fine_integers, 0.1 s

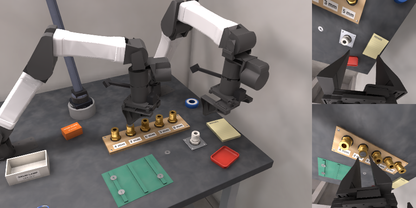R 239 75 73, 4 2 -100, -48 88 0, 28. L 397 294 113, -5 0 -100, 1 100 0, 75. Camera 860 -291 607, -67 50 -55, 61 80 -1
23870,7502,7328,-7599,30063,236,2821,39674,29441,11266,-110,-30929,35,7500

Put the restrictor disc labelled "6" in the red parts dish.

23869,7377,8674,-7626,30036,266,2809,39656,28312,10971,-730,-30924,20,4798
